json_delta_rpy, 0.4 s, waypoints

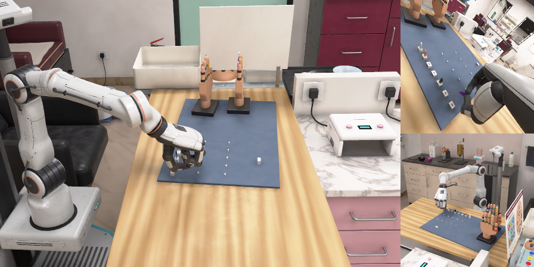R 576 -93 37, 4 2 -100, 90 44 4, 0, tips 24 55 154, 26 78 157, 9 63 92, -14 60 82, -31 58 74. Base. Camera 724 -1218 823, -8 86 -50, 100 8 -2

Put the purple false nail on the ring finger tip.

{"arm": {"position": {"x": 0.4, "y": 1.4, "z": 2.7}, "rotation": {"roll": -0.1, "pitch": -0.2, "yaw": 0.3}, "thumb": {"thumb_x": 0.2, "thumb_y": 2.7, "thumb_z": -1.1}, "index": {"index_x": 0.8, "index_y": -2.3, "index_z": -1.5}, "middle": {"middle_x": 0.0, "middle_y": 0.0, "middle_z": 0.4}, "ring": {"ring_x": -0.2, "ring_y": 0.4, "ring_z": -0.2}, "little": {"little_x": 0.6, "little_y": 0.0, "little_z": 0.3}}, "base": {"forward": 0.3, "left": -0.4, "turn_left": 0.0}}
